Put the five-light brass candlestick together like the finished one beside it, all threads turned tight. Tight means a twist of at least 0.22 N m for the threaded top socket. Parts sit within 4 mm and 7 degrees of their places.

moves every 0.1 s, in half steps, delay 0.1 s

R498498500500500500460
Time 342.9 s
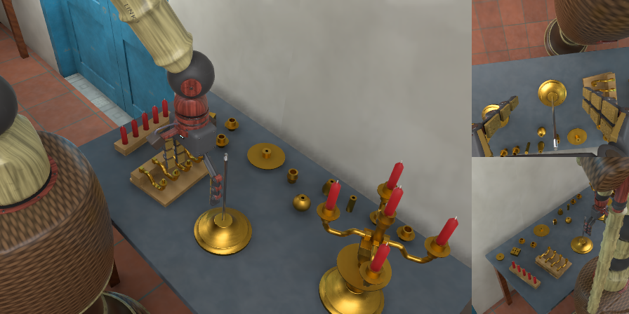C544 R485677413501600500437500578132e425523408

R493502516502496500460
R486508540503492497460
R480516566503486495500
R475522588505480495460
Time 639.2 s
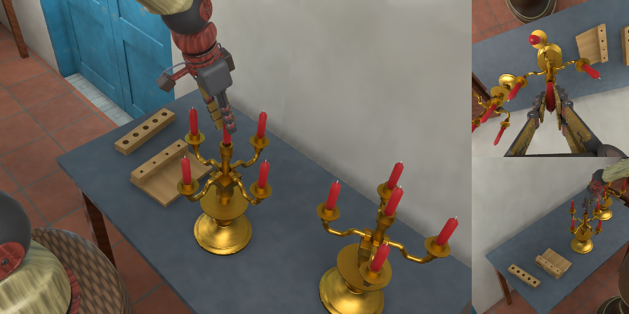C544 R502647429527595515452500588017e433518351

R500508498
R500508498
R500508498
R499508496
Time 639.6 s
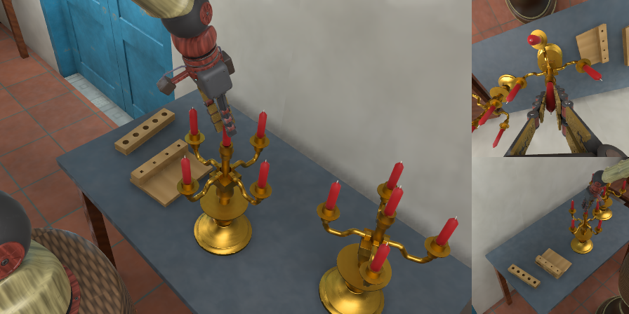C544 R502649429527595515452500588017e434519353

R499508496
R499508496
R499508496
R499508496
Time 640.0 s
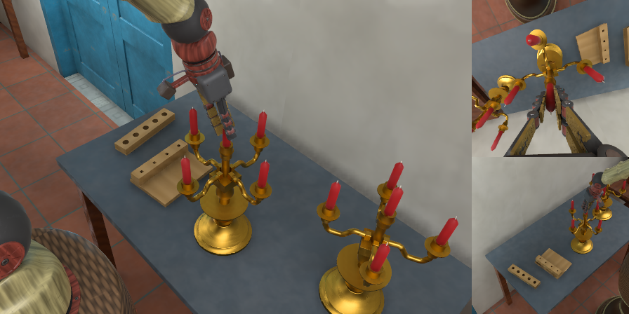C544 R502651429527595515452500588017e434519354

R499508496
R499508496
R499504496
R499496496
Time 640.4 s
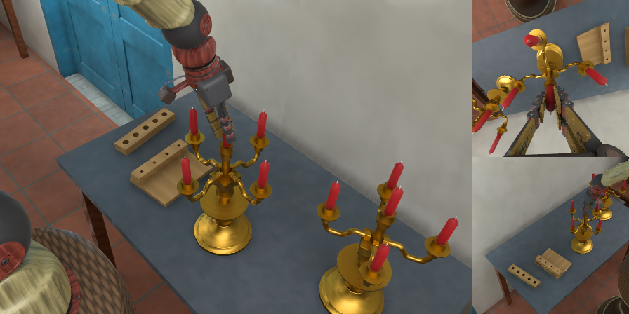C544 R502653429527595515452500588017e435520355

hold
hold
hold
hold
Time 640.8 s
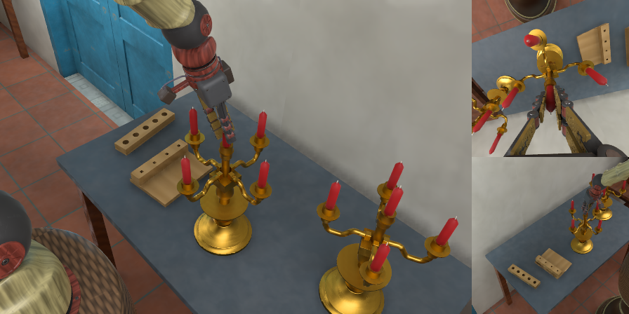C544 R501653429527595515452500588017e435520355

hold
R499496496500500500514
hold
hold
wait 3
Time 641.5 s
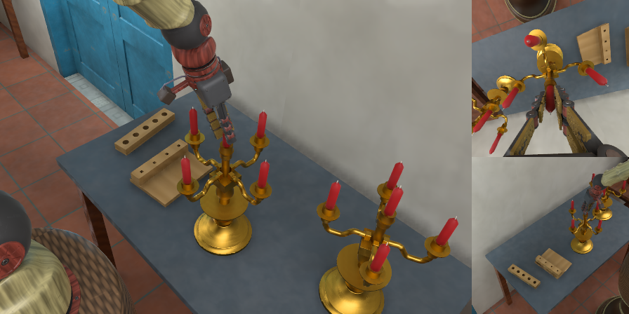C544 R501653429527595515452500588026e435520354

hold
hold
hold
hold
hold
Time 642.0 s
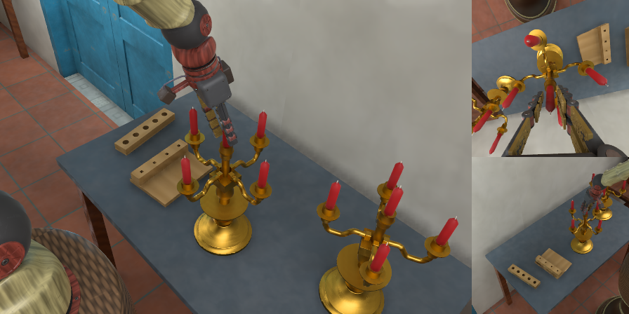C544 R501653429527595515452500588031e435520355

R499470496
R492446494499500504500
R462444486490500519500
R428460479483500533519
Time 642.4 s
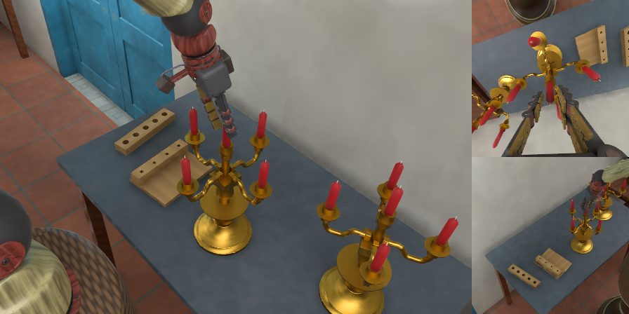C544 R500646428524596514452500588031e433518352

R406472491483500533500
R397478505487500523500
R395478518
R397476523502500498500
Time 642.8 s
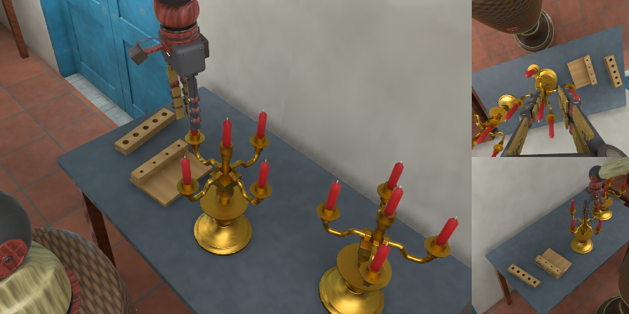C544 R480640429506600503452500588041e430516350

R402476522511500483500
R409480516515500476500
R430486508515500476500
R456492504513500483500
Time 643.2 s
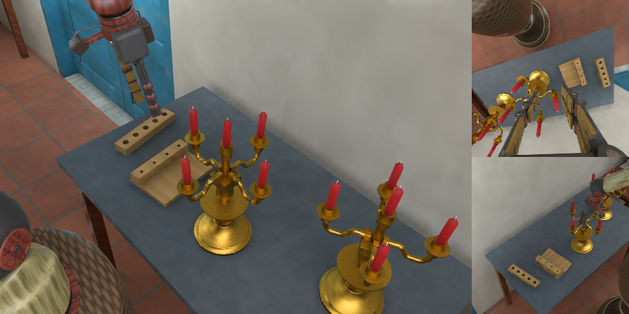C544 R458636433522597511452501588050e421515338

R478496503508500490500
R488498503
R494498499502500500500
R495496497
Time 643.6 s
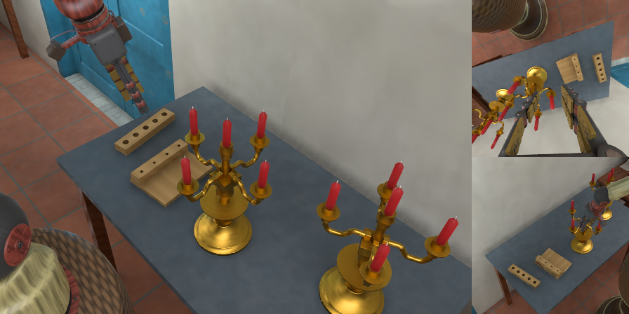C544 R455636435527595515452500588050e421515336

hold
hold
hold
hold
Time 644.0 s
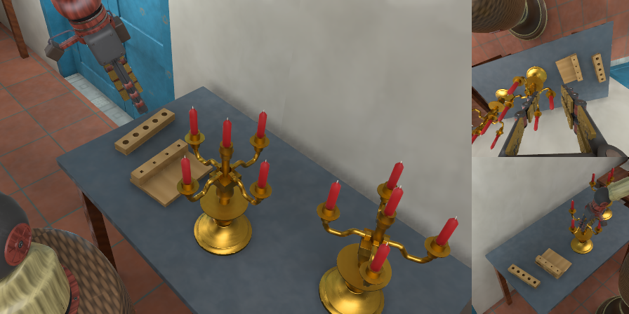C544 R454636434527595515452500588050e421515336

hold
hold
hold
hold
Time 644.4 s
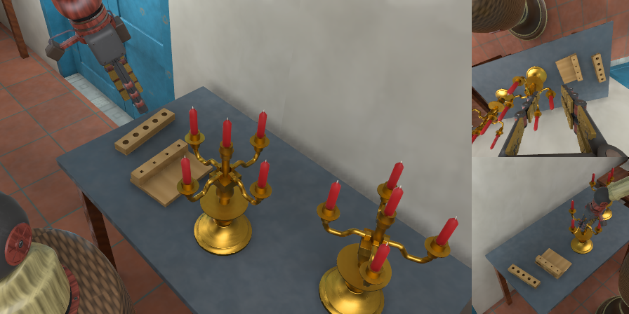C544 R454636434527595515452500588050e421515336

hold
hold
hold
hold
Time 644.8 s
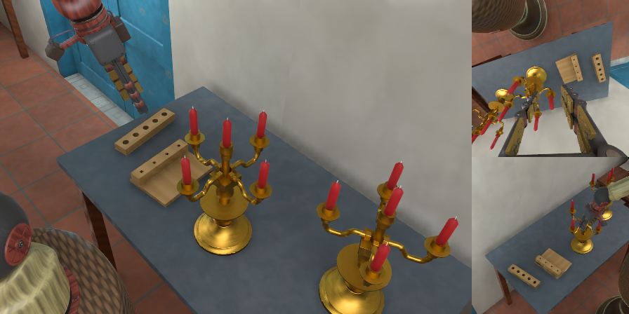C544 R454636434527595515452500588050e421515336

done
